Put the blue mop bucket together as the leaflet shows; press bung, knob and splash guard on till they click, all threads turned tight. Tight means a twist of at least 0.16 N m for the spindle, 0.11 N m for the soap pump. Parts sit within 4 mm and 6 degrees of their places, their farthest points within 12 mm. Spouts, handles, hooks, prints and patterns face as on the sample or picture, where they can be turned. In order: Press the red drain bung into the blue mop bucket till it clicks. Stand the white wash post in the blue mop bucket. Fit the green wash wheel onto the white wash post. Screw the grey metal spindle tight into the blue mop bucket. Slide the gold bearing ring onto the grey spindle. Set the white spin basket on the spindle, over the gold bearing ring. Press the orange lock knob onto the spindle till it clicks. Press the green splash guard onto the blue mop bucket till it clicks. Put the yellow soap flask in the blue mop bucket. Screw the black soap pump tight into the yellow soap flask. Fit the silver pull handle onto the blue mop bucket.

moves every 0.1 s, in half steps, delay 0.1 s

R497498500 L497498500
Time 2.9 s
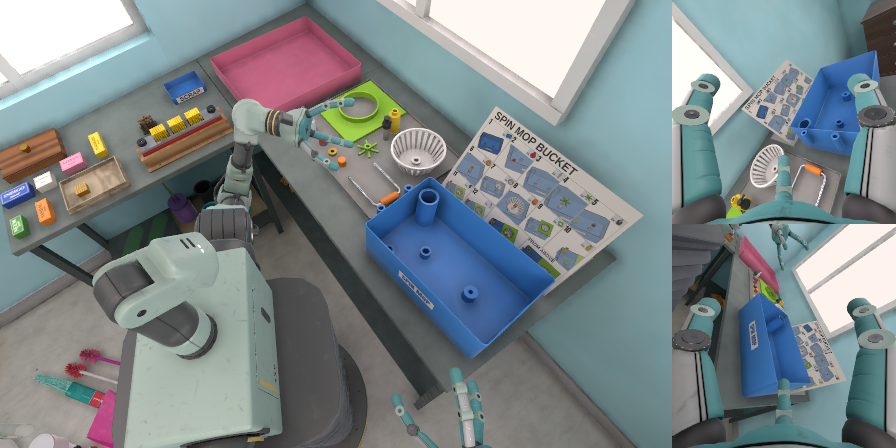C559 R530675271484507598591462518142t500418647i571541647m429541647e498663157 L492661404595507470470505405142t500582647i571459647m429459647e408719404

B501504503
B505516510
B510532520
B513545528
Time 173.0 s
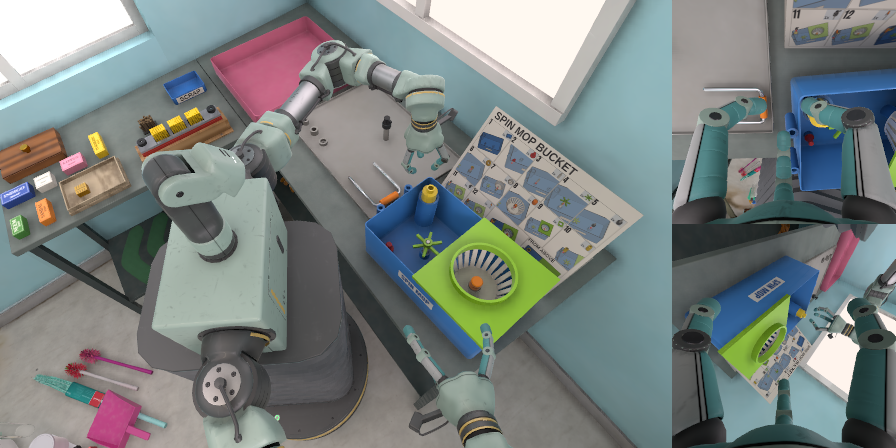C559 R535684290491553585509416553142t500418647i571541647m429541647e490656191 L542699417513599504591490460046t500531647i527484647m473484647e482653460

L472508597503458487500
L473508599503456490500
L470506599501456493500
L472508600498456496500
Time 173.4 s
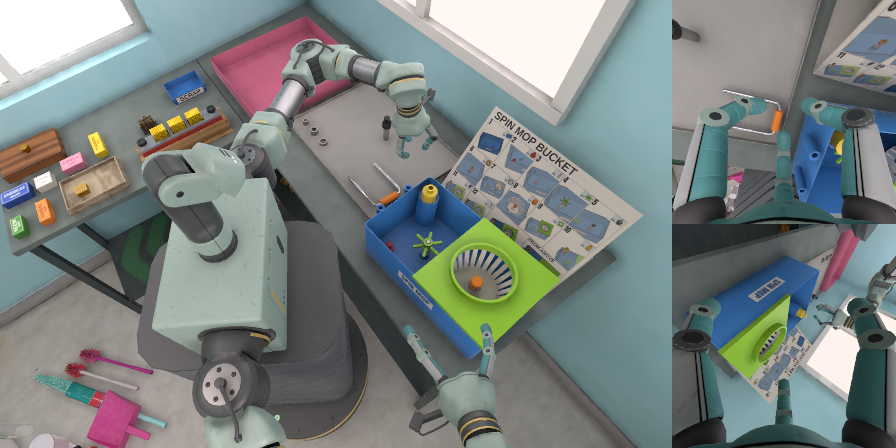C559 R535684290491553585509416553142t500418647i571541647m429541647e490656191 L537701435517598510598484484046t500531647i527484647m473484647e468655466

L471508602496456499500
L472508600496456502500
L472508600495456503500
L473506599492458507500
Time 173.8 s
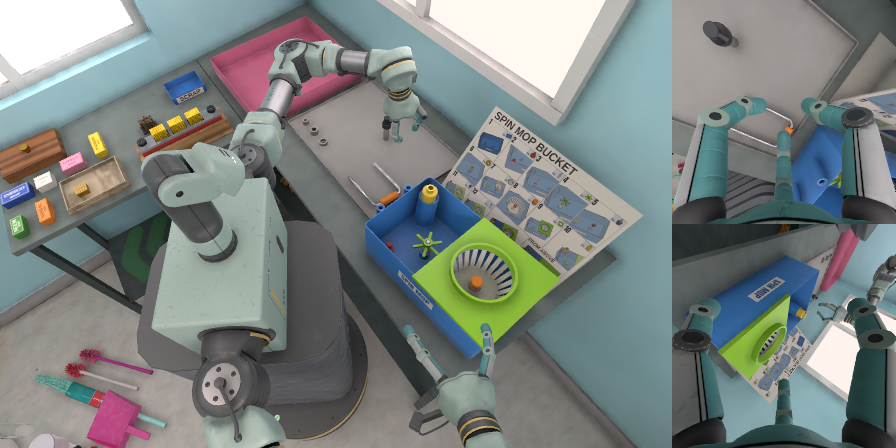C559 R535684290491553585509416553142t500418647i571541647m429541647e490656191 L533703452514598511598485511046t500531647i527484647m473484647e458656469

L475506597489458507500
L476506595488458509500
L475510593487458510500
L475514590487460510500
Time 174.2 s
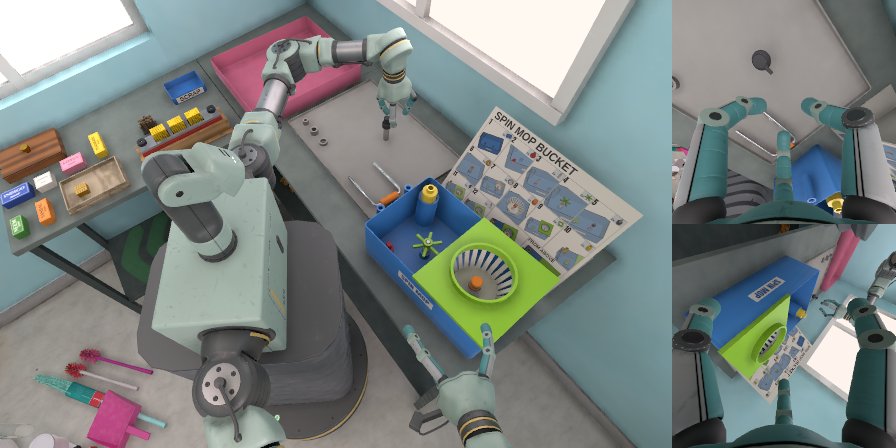C559 R535684290491553585509416553142t500418647i571541647m429541647e490656191 L529705469507600507593491537046t500531647i527484647m473484647e455656469

L477522584486462512500
L483532560490470510500
L491536534495480506500
L496528512
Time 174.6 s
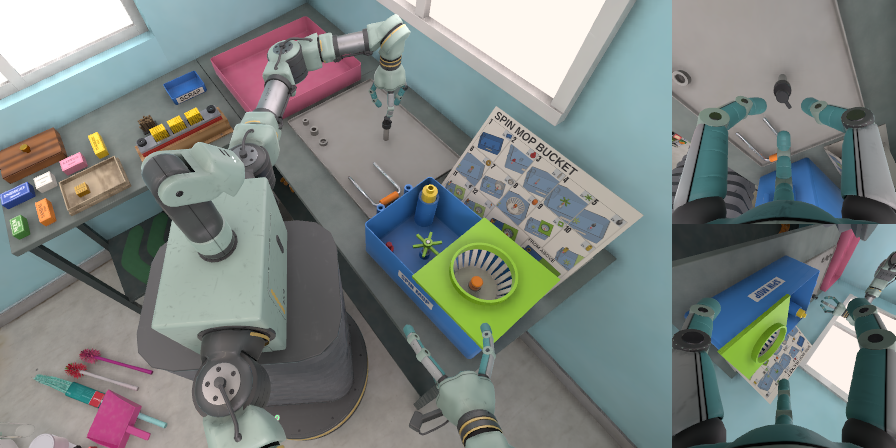C559 R535684290491553585509416553142t500418647i571541647m429541647e490656191 L525709480500600500585500553046t500531647i527484647m473484647e455657469

hold
hold
L498496496500500500500
hold
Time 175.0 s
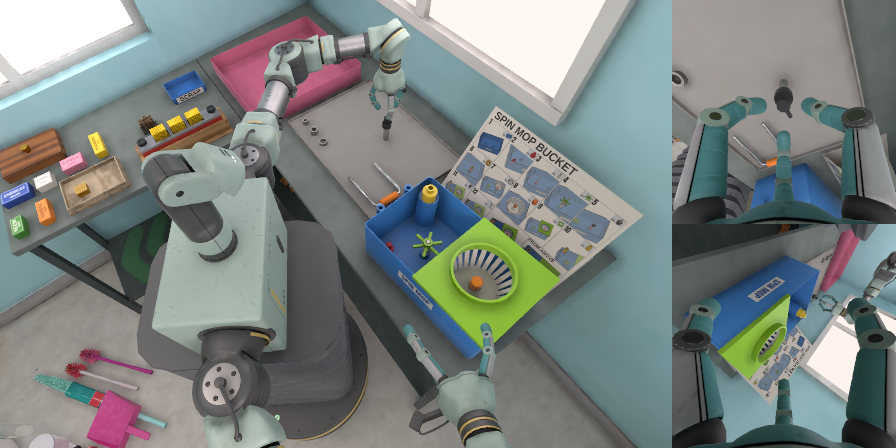C559 R535684290491553585509416553142t500418647i571541647m429541647e490656191 L525712481500600500583500555046t500531647i527484647m473484647e456658469

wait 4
L498496496
hold
hold
hold
